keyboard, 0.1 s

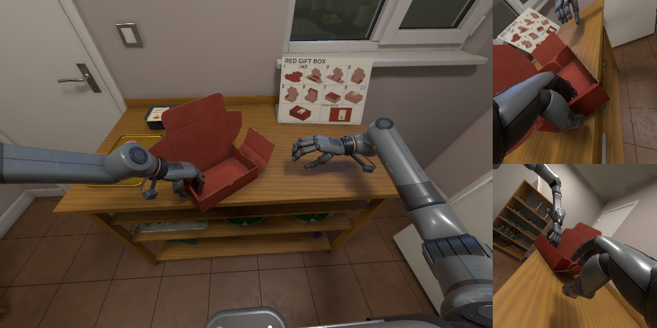R 194 463 445, -67 74 3, -74 -67 4, 52, tips 17 13 124, 27 81 125, 6 81 125, -16 81 121. L -182 506 351, 0 100 0, -79 0 -61, 30, tips 17 -24 123, 26 -70 125, 6 -70 124, -15 -71 121. Base. Head -4 47. Camera 1405, 0 73 68, 100 0 0

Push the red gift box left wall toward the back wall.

L> x3 thumb 0 -2 -1 index 0 2 0 middle 0 2 0 ring 0 3 0
